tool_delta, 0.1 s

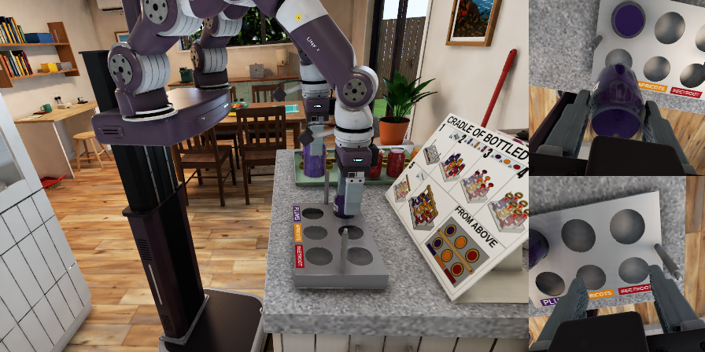R 154 305 510, -1 100 1, -7 1 -100, 67. L 111 241 667, 0 100 1, -7 1 -100, 57. Base. Camera 480, -3 43 90, 100 6 0

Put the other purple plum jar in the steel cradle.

R499509499499500500500 L502508528499500500491 B500500500
